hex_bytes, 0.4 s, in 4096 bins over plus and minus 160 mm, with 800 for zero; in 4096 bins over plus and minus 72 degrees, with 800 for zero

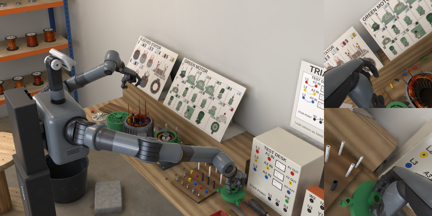R 336 1227 1472, 0 100 -1, 77 0 63, 29, tips 15 18 124, 25 63 125, 6 63 124, -14 43 56. L -173 1003 2076, 0 100 0, -79 -1 -62, 28, tips 17 -16 108, 27 -78 109, 6 -44 75, -13 -40 66. Base. Camera 1292, 0 48 88, 100 0 0

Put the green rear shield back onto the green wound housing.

8018016B5800800800DB1800800800800800800800800800800800800800800800800800800B3D800800800800800800800800800800800800800800800
